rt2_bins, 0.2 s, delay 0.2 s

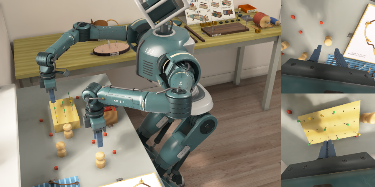R 554 -74 104, 0 0 -100, 0 100 0, 4. L 427 322 132, 0 -1 -100, -2 100 -1, 44. Base. Camera 588 1346 970, -26 -81 -53, -95 33 -2

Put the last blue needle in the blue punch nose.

0 111 129 153 128 128 128 255 128 128 128 128 128 128 154 128 128 128
